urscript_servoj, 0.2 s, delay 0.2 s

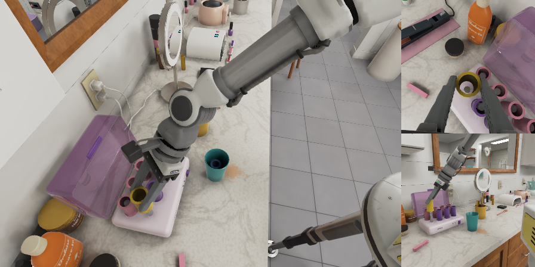R joints -27 54 23 85 25 23 105, 439 514 1032, 0 58 -81, 100 0 0, 39. Torso joints 442. Camera 223 501 1484, 51 -34 -79, -54 -84 1
servoj([-0.4650, 0.9452, 0.4023, 1.4825, 0.4387, 0.3966, 1.8362])
rq_move(131)
set_torso([0.442])

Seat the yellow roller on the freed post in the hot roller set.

servoj([-0.4522, 1.0370, 0.4217, 1.4646, 0.4426, 0.3371, 1.7816])
rq_move(254)
